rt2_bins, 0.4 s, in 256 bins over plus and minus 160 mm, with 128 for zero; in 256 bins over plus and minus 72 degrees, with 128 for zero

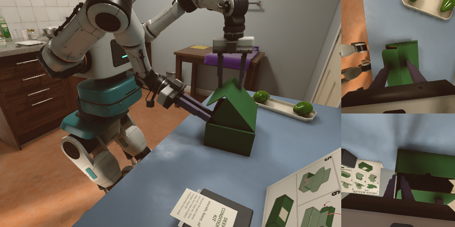R 499 -92 117, 91 -1 -41, 2 100 2, 18. L 543 57 181, 8 0 -100, 100 1 8, 61. Base. Camera 610 -674 438, -34 81 -48, 92 39 1

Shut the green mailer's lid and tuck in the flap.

0 134 93 132 126 151 139 220 128 128 128 128 128 128 135 128 128 128
